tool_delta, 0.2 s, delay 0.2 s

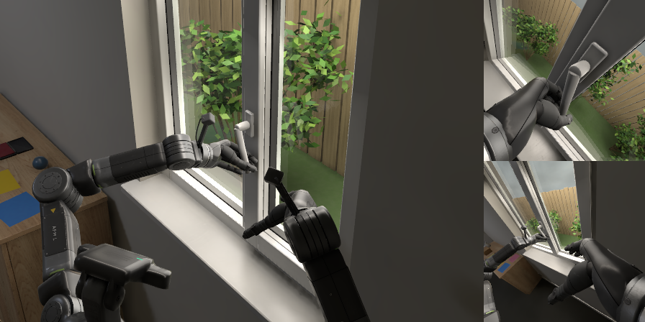R 45 770 989, -59 64 50, 62 -4 78, 96, tips 15 -12 123, 21 106 124, 4 106 125, -13 107 122, -28 104 102. L 20 966 1462, 88 48 -5, 3 -16 -99, 19, tips 12 -26 125, 21 -59 125, 4 -61 125, -12 -62 122, -27 -64 110. Camera 2286, 0 55 84, 100 1 0

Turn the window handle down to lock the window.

R504500503500500500500 L483461469511489510485t505470490i499510496m500506497r500505500l500506500
